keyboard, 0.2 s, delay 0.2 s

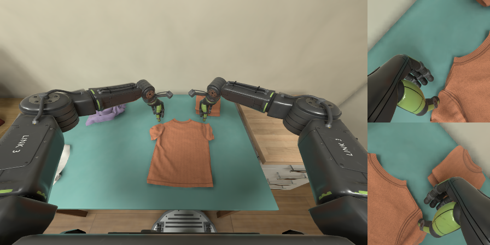R 110 495 487, 0 96 -28, -11 28 95, 31, tips 15 24 125, 21 70 125, 4 70 125, -12 70 122, -28 72 109. L -137 512 499, 1 96 -28, -12 -28 -95, 31, tips 15 -23 124, 21 -70 125, 4 -70 125, -13 -70 122, -28 -72 109. Base. Head 0 48. Camera 1367, 0 74 67, 100 0 0

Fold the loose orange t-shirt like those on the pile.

R> a13 r7 s30 i2 q8 L> a7 r7 s5 i2 e8 x1
